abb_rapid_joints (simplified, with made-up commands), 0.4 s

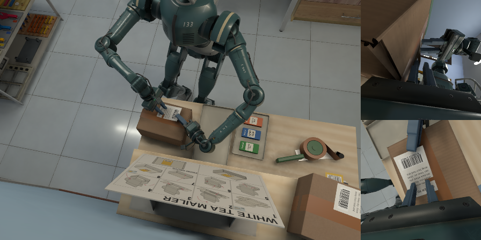R joints 79 13 -81 88 -92 72 -20, 448 92 130, -3 43 -90, 100 6 0, 24. L joints 74 52 -99 71 -9 85 -23, 445 185 137, -32 -94 -14, -5 -13 99, 12. Torso joints 349. Base. Camera 777 483 1228, -28 -24 -93, -51 86 -7
T_ROB_R: MoveAbsJ [78.8,12.9,-80.7,88.0,-92.2,72.1,-20.5], v10, fine, tool0;
T_ROB_R: g_MoveTo 23.8;
T_ROB_L: MoveAbsJ [74.0,51.8,-99.0,71.4,-9.1,84.8,-23.1], v10, fine, tool0;
T_ROB_L: g_MoveTo 12.4;
Set_torso [349.5];
Set_base [0.0,0.0,0.0];

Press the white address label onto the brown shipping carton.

T_ROB_R: MoveAbsJ [78.1,12.5,-81.6,87.2,-92.7,71.9,-20.6], v20, fine, tool0;
T_ROB_L: MoveAbsJ [74.0,51.4,-98.8,69.5,-9.0,86.3,-23.2], v20, fine, tool0;
